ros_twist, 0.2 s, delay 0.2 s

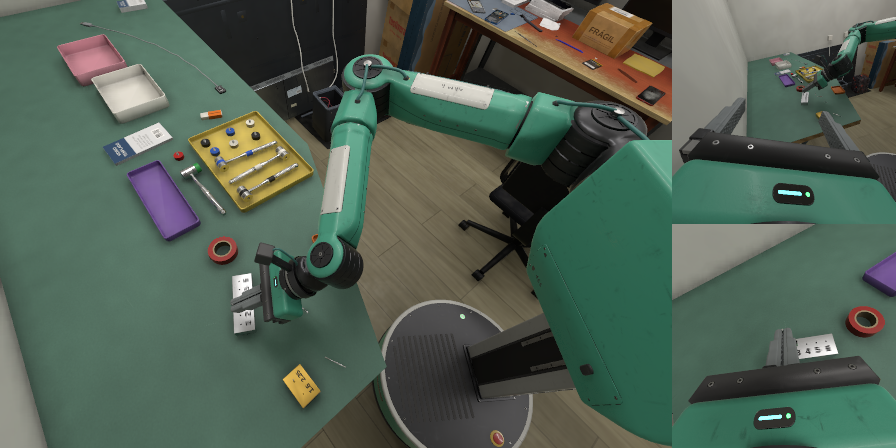R 673 -77 962, 81 10 -57, 13 -99 1, 1. L 600 376 1167, 36 -92 -13, -90 -30 -33, 110. Camera 546 107 1524, -9 -53 -84, -100 7 6

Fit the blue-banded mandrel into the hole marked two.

right_twist: {linear: {x: -0.001, y: 0.000, z: -0.020}, angular: {x: 0.00, y: 0.00, z: 0.00}}
right_gripper: {position: 0.000}
left_twist: {linear: {x: 0.000, y: 0.000, z: 0.000}, angular: {x: 0.00, y: 0.00, z: 0.00}}
left_gripper: {position: 0.110}
